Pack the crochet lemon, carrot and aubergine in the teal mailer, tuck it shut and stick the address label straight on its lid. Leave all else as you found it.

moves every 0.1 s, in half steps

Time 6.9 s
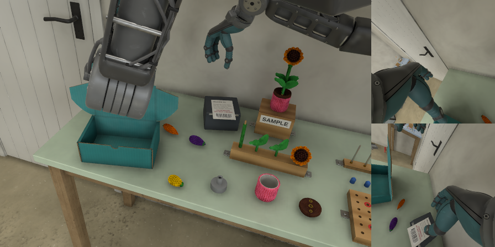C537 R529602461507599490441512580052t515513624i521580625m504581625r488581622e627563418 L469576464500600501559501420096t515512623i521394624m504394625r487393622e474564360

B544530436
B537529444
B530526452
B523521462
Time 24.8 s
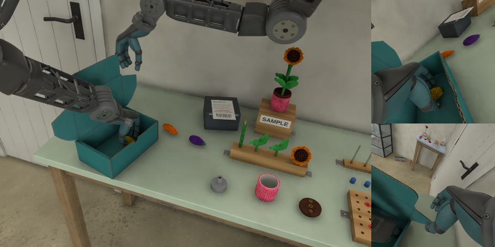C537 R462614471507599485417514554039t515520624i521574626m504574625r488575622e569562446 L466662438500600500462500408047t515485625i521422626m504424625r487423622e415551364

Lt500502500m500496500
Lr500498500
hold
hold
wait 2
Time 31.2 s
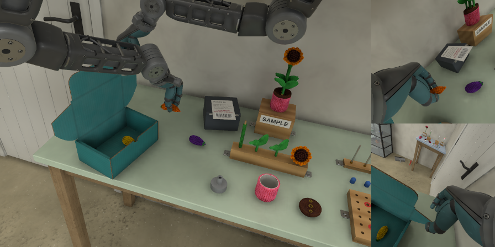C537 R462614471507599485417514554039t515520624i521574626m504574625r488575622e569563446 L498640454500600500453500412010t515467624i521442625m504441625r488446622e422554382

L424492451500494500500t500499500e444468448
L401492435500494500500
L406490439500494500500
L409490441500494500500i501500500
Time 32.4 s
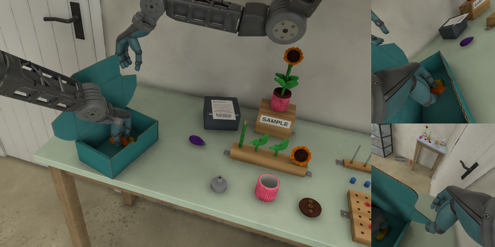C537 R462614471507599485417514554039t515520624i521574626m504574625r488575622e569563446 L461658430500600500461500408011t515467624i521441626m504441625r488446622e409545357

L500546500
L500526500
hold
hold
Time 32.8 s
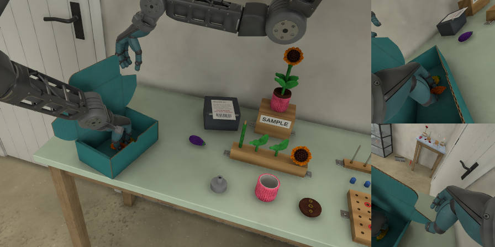C537 R462614471507599485417514554039t515520624i521574626m504574625r488575622e569563446 L461662430500600500461500408011t515467624i521441626m504441625r488446622e413549357

L500500500
Lm501500500
Lt500504500i500495500m500495501r499493501
Lt500513501i500486501m500485501r499482501
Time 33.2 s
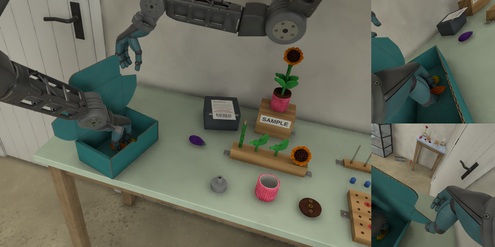C537 R462614471507599485417514554039t515520624i521574626m504574625r488575622e569563446 L461662430500600500461500408016t515469624i521439626m504439625r487443623e413549357

Lt500518500i500480500m500481500r500477500
Lt500515500i499482500m500482500r501484499
Li499487498m500487499r501489499
Lm500495500r500494499
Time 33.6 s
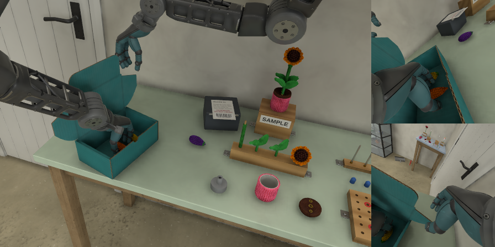C537 R462614471507599485417514554039t515520624i521574626m504574625r488575622e569563446 L461662430500600500461500408053t515486625i521418625m504418625r488422622e413549357

Li500499500m500500499
Li500502501m500502500
L500498500m500502500
L500496500
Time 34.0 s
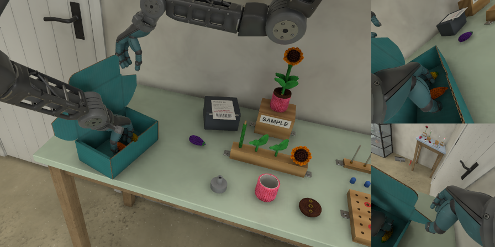C537 R462614471507599485417514554039t515520624i521574626m504574625r488575622e569563446 L461662430500600500461500408052t515487625i521419626m504419625r487419621e413549357

L500490500e491492506
L500480500
L499458502
L500436500
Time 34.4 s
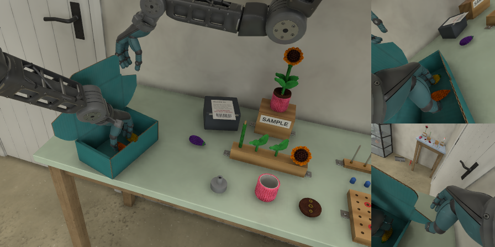C537 R462614471507599485417514554039t515520624i521574626m504574625r488575622e569562446 L461655430500600500461500408052t515487625i521419626m504420625r487419621e410545357

L502416501
L509412501500498500500
L537430506500492500500
L570458512498484499500e516520502
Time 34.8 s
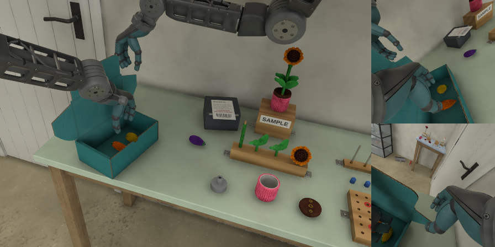C537 R462614471506599485417514554039t515520624i521574626m504574625r488575622e569562446 L466639431499600500465500406052t515487625i521419626m504420625r487419621e404538355

L594482520498478499500e542550510
L602498523500476500500e564566510
L604504519502476501500e576570510
L604506519502476501500
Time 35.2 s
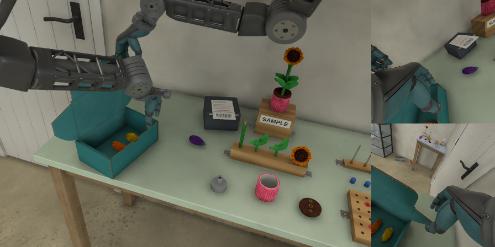C537 R462614471507599485417514554039t515520624i521574626m504574625r488575622e569562446 L487638435500600500483500402052t515487625i521419626m504420625r487419621e416551357

L603506521500476500500
L603506521500476500500
L603504521500476500500e599550519
L599508519500478500500e599540523
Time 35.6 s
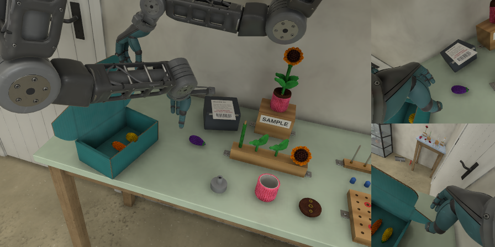C537 R462614471507599485417514554039t515520624i521574626m504574625r488575622e569563446 L506639439500600499498499400052t515487625i521419626m504420625r487419621e437563360

L583524517502482501500e590530522
L560538513502486501500
L531530505500492500500
hold
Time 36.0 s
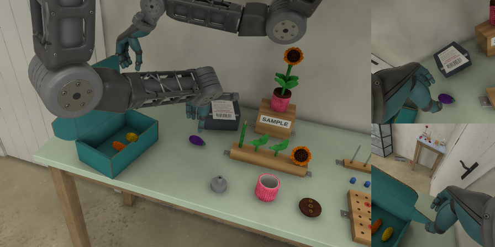C537 R462614471507599485417514554039t515520624i521574626m504574625r488575622e569563446 L520645442500600500509500400052t515487625i521419626m504420625r487419621e452568364

hold
L499500502
L502504501
L500524500
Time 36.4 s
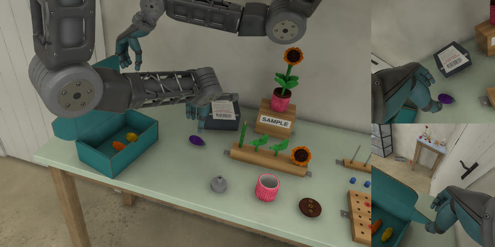C537 R462614471507599485417514554039t515520624i521574626m504574625r488575622e569563446 L520645442500600500509500400052t515487625i521419626m504420625r487419621e452568364

L500546500
L503554500
L503550500
L500544500
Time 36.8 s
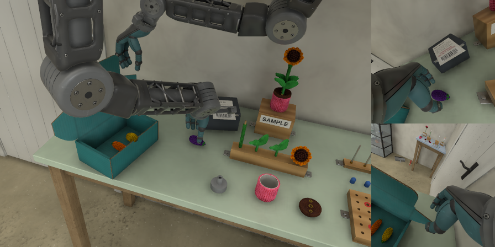C537 R462614471507599485417514554039t515520624i521574626m504574625r488575622e569563446 L521656442500600500509500400052t515487625i521419626m504420625r487419621e457569366

L498538499
L500532500
L500528500
L500518500e505500511
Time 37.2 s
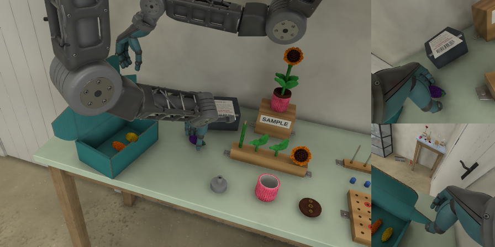C537 R462614471507599485417514554039t515520624i521574626m504574625r488575622e569563446 L520664442500600500509500400052t515487625i521419626m504420625r487419621e460569368

hold
Li501500500
hold
Lt500494500i501506500m500506500r500506500
Lt500488500i500512500m500512500r500512500
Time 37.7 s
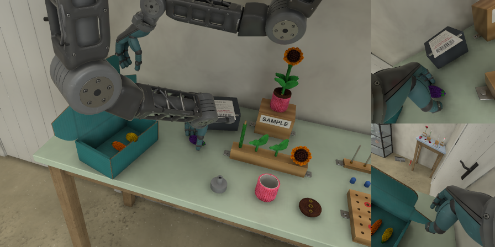C537 R462614471507599485417514554039t515520624i521574626m504574625r488575622e569563446 L520664442500600500509500400050t515486625i521420626m504421625r487420621e460569369

Lt500488500i500512500m500512500r500512500
Lt500489500i500513500m500512500r500512500
Lt500492500i500506500m500504500r500506500
Lt500496499i500504499r500506500
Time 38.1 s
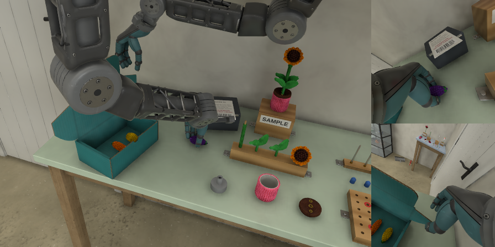C537 R462614471507599485417514554039t515520624i521574626m504574625r488575622e569563446 L521664442500600500509500400023t515472625i521434626m504435625r487435622e460569369

Lt500492498i500507498m500503499r500506500
Lt500490497i500509498m500505499
L500498500
L500482500m500503499r500502500
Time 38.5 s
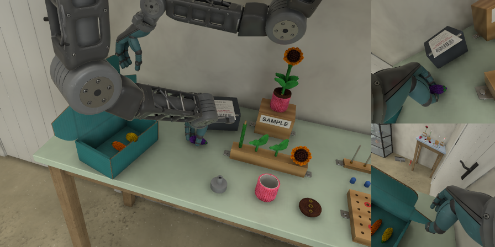C537 R462614471507599485417514554039t515520624i521574626m504574625r488575622e569563446 L520664442500600500509500400012t515466623i521439624m504437625r487440622e460569369

L499462502t501495498i499504499m500503499r500502500
L500438500
L500422500t500495499
L502412501r500501500e469494485
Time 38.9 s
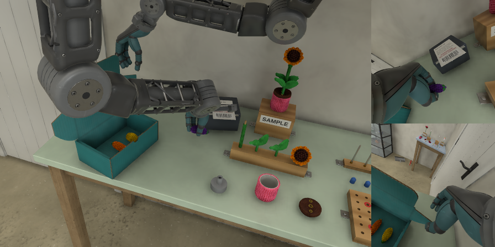C537 R462614471507599485417514554039t515520624i521574626m504574625r488575622e569563446 L520652442500600500509500400008t516463622i521441624m504439624r487442622e455568365

L502416501e471494492
L500448500i500504499m500502500r500501500
L500484500t501495499r500501500
Lm500503500r500501500
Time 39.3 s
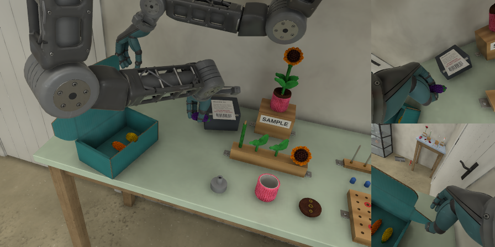C537 R462614471507599485417514554039t515520624i521574626m504574625r488575622e569562446 L520640442500600500509500400007t515463623i521442624m504440624r487443622e451568364

Li500504499r500501500
Lt500496499r500502500
L494498498t500499500i500502500
L458496487t499500500m500501500
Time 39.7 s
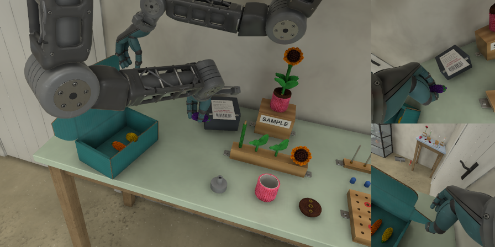C537 R462614471507599485417514554039t515520624i521574626m504574625r488575622e569562446 L520640442500600500509500400006t516463623i521442624m504441625r487445622e451567363

L417494476500498500500t500501500i500501500
L393494468r500501500
L395494468500498500500i500501500e414464462
L399494470t500499500e417458466
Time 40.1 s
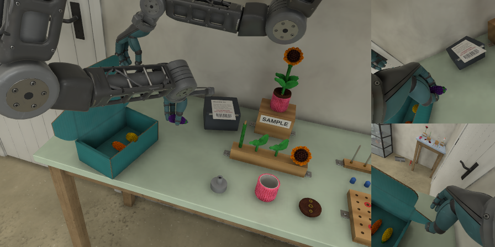C537 R462614471506599485417514554039t515520624i521574626m504574625r488575622e569562446 L503639437500600500510500401009t515466624i521442625m504441625r487446622e435562355

L396494471500498500500t500499500e421454466
L395494468500498500500t500500501i500501500e427450465
L397492469500498500500e431446466
L397492469500498500500t500499500e436440470
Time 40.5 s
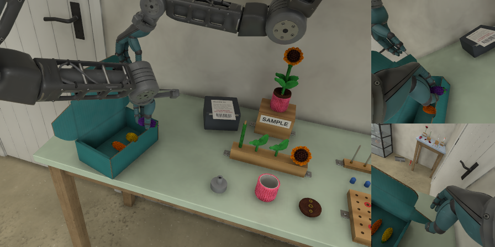C537 R462614471507599485417514554039t515520624i521574626m504574625r488575622e569563446 L478637429500600500511500401011t515468625i521441626m504441625r487446622e419551348

L399496470t500498499r500501500e441440473
L409514473500498500500i500502500e458452480
L425538479
L455562488t500498500
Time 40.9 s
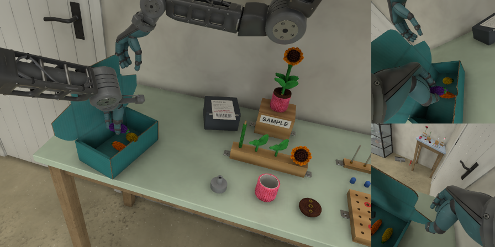C537 R462614471507599485417514554039t515520624i521574626m504574625r488575622e569562446 L459641424500600500513500401011t515467624i521441626m504441625r487447622e410541343

L480576493
L498576499
L500566500
L500554500
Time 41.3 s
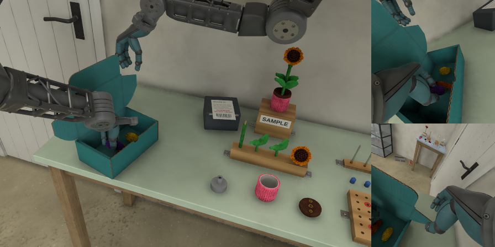C537 R462614471507599485417514554039t515520624i521574626m504574625r488575622e569562446 L456656423500600500513500401011t515468625i521442626m504441625r487447622e416548345

L500544500m500502500e522522511
L500526500e513514509
Le505504503
L500500500t500497499r500501500
